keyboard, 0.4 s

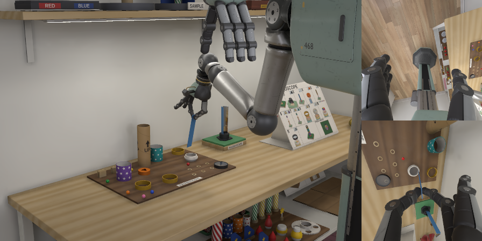R 56 426 1731, -21 95 25, -70 -32 64, 0, tips 0 -9 144, 23 85 143, 0 6 146, -23 78 145. L 81 82 874, 0 100 0, -39 0 92, 126, tips 0 76 145, 23 -74 147, 0 -74 147, -23 -74 147. Base. Camera 634, 0 25 97, 100 0 0

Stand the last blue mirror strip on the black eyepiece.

R> d76 r9 w84 k4 e1 l3 L> w1
